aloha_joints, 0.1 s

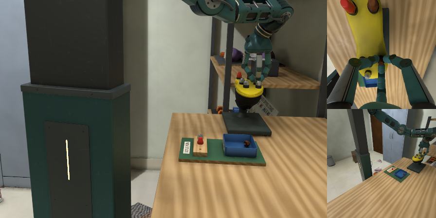R joints 55 52 41 35 -111 62, 428 -398 1007, 3 -4 -100, -36 -93 3, 12, tips 0 -15 152, 11 7 152, -12 7 152. Torso joints 814. Base. Camera -832 -431 1207, 93 28 -25, 29 -96 1
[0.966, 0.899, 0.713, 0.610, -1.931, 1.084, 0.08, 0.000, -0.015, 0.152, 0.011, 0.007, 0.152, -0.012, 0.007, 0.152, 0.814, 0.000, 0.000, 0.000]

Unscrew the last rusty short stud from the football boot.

[0.955, 0.970, 0.568, 0.535, -1.958, 0.906, 0.00, 0.000, -0.004, 0.147, -0.001, -0.001, 0.145, -0.001, 0.000, 0.145, 0.814, 0.000, 0.000, 0.000]
